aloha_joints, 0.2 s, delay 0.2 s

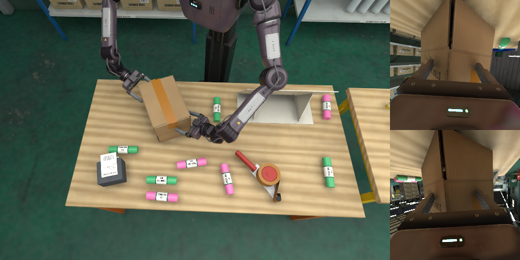R joints 48 57 -87 81 -26 47 29, 451 -152 130, 3 93 -38, -100 4 1, 104. L joints 42 38 -60 60 -62 40 3, 496 108 130, -3 -93 -37, 100 -4 0, 104. Torso joints 845. Base. Camera 898 418 1153, -35 -21 -91, -51 86 -1
[0.729, 0.667, -1.054, 1.039, -1.082, 0.699, 0.059, 0.95, 0.831, 0.999, -1.515, 1.406, -0.450, 0.829, 0.499, 0.94, 0.845, 0.000, 0.000, 0.000]

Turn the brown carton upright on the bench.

[0.727, 0.670, -1.053, 1.042, -1.083, 0.698, 0.060, 0.89, 0.831, 0.999, -1.515, 1.405, -0.452, 0.831, 0.500, 0.89, 0.845, 0.000, 0.000, 0.000]
